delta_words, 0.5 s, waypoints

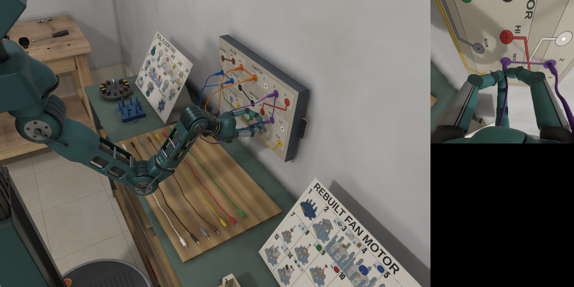R 152 648 889, 95 11 30, 24 -87 -44, 1, tips 0 -5 152, 13 8 151, -6 3 153. Base. Camera 1766, 1 63 77, 100 -2 0

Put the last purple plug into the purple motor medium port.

R left 13 down 1 near 8 tipaway 0 close 1t500508496i492495496m514492491 B500500500
